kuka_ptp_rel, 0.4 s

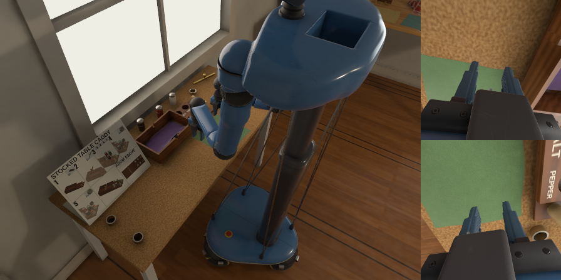R joints -3 -6 102 0 -95 -87, 396 -200 855, 0 1 -100, 100 0 0, 38. L joints -33 4 91 0 -95 123, 397 6 855, 0 0 -100, 100 0 0, 41. Torso joints 786. Base. Camera -267 911 2050, 37 -57 -74, -83 -55 1

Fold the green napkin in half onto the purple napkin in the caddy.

R: PTP_REL {A1 10.19, A2 -5.86, A3 -0.11, A4 -0.16, A5 5.71, A6 -10.23}
R: GRIP(44.2)
L: PTP_REL {A1 -10.23, A2 0.32, A3 -5.93, A4 -0.35, A5 5.59, A6 10.22}
L: GRIP(43.7)
